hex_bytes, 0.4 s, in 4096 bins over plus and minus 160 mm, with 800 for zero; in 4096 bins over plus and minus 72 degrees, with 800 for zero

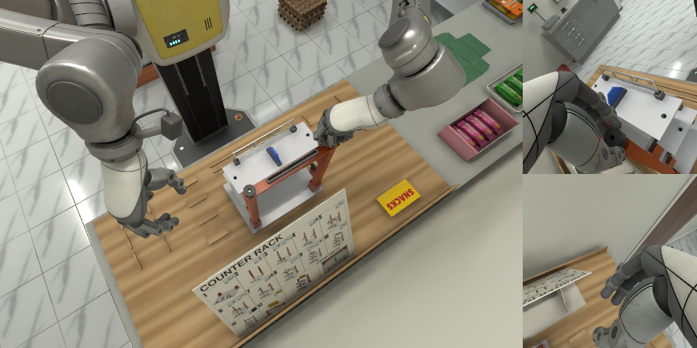R -159 457 134, 29 94 16, -39 27 -88, 37, tips 14 24 134, 26 77 136, 7 78 135, -11 43 71. L 156 566 322, -1 100 -2, 100 1 7, 20, tips 15 -31 134, 26 -68 136, 7 -67 135, -11 -46 60. Base. Camera 1701, -2 92 38, 100 2 0

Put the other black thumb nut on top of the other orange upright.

7F880D7FE800800800A3E8008008008008008008008008008008008007FF7F77F4803800C38F2C800800800800800800800800800800800800801801802
